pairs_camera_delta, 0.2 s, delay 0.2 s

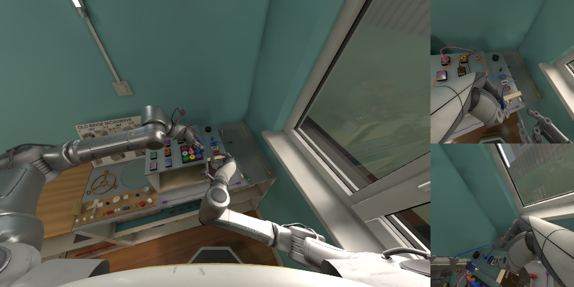R 8 56 637, -41 -33 85, 88 -39 27, 10, tips 15 31 134, 16 70 136, 6 47 80, -11 44 71. L -62 13 636, 68 67 29, 10 31 -95, 0, tips 17 -39 134, 18 -60 135, 7 -49 67, -11 -46 60. Base. Head 0 49. Camera 1636, 0 -66 -75

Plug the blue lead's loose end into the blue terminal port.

R: position x=+8 y=+1 z=+4 rotation rx=-5.4 ry=-1.4 rz=-1.2 grip=-1 thumb thumb_x=+0 thumb_y=-1 thumb_z=+0 index index_x=+0 index_y=-1 index_z=+0 middle middle_x=+0 middle_y=+0 middle_z=+0 ring ring_x=+0 ring_y=+0 ring_z=+0 | L: position x=-13 y=-11 z=-15 rotation rx=+14.4 ry=+1.3 rz=+8.7 thumb thumb_x=+3 thumb_y=-27 thumb_z=-12 index index_x=+4 index_y=+27 index_z=-13 middle middle_x=+0 middle_y=+0 middle_z=+0 ring ring_x=+0 ring_y=+1 ring_z=+0 | base forward=+0 left=+0 turn_left=+0.0 | head pan=-0.1 tilt=+0.0
